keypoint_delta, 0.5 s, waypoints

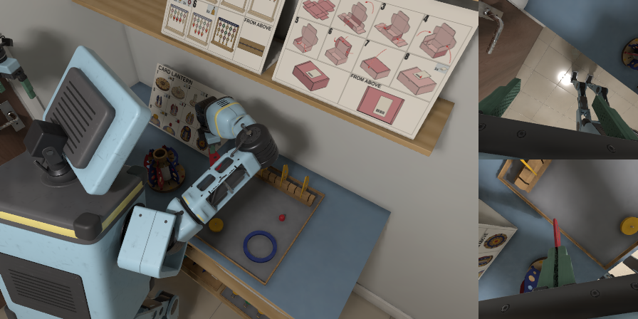R -104 948 857, 0 100 1, 32 1 -95, 3. L -747 694 889, -1 100 0, 97 1 -26, 110. Base. Camera 1157, 0 76 65, 100 0 0

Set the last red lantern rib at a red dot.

R381526510508500498490500505 L500500500 B500500500
